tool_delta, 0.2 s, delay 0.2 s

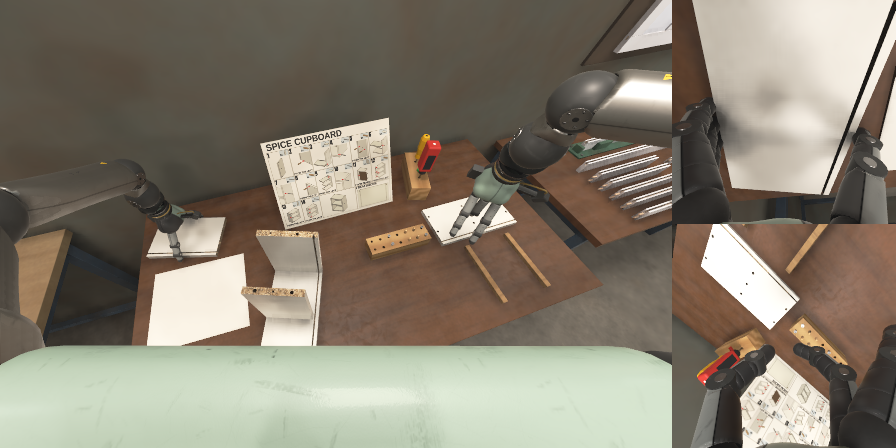R 347 491 379, 8 97 25, -42 26 -87, 20, tips 0 -20 145, 23 103 129, 0 18 147, -23 102 129. L -515 740 424, 0 100 3, 3 3 -100, 126, tips 0 87 138, 23 -80 143, 0 -80 144, -23 -80 144. Base. Head 0 57. Camera 755, 0 84 54, 100 0 0

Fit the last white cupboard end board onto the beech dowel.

R500500500500500500499t500499501i500500500m500500500r500500500 L500501501500500500500t500440512i500526507m500522507r500526507 B500500500
